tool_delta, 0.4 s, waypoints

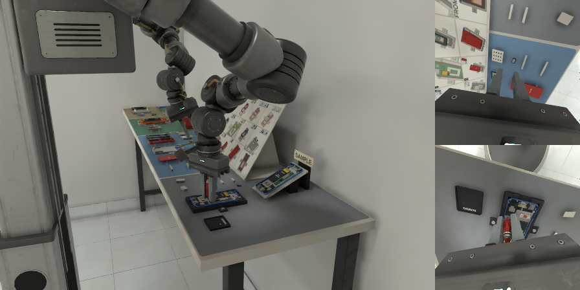R -25 390 817, 0 100 0, -73 0 68, 15. L -95 298 1141, 32 94 15, -90 35 -26, 22. Base. Camera 430, 0 29 96, 100 0 0

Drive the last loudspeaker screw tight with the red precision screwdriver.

R500500498500500425486 L500500500 B500500500
